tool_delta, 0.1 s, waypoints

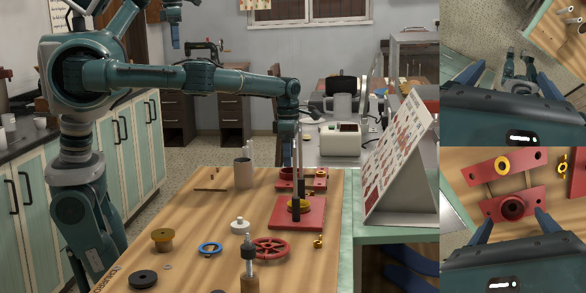R 181 474 1523, 1 100 -1, -26 0 -97, 88. L -156 148 1820, 0 100 0, 13 0 -99, 110. Base. Camera 1442, -2 27 96, 100 6 0

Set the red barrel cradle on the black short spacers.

R500499506501499498500 L500501500 B500500500
